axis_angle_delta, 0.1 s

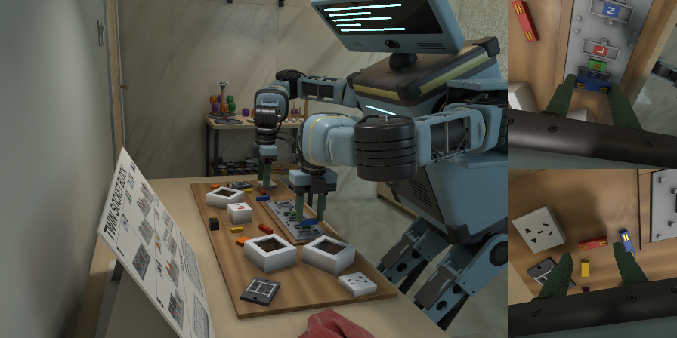R 437 -224 66, 1 0 -100, -10 99 0, 55. L 379 103 68, 0 0 -100, -99 -11 0, 45. Base. Camera 685 1006 460, -17 -95 -28, -99 16 3

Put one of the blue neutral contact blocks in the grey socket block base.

right position: 0.0 0.0 0.0; rotation: -0.85 0.47 0.23 0.1
left position: -0.2 0.0 -1.3; rotation: 0.00 0.00 -1.00 0.5; gripper: 3.8
base: 0.0 0.0 0.0
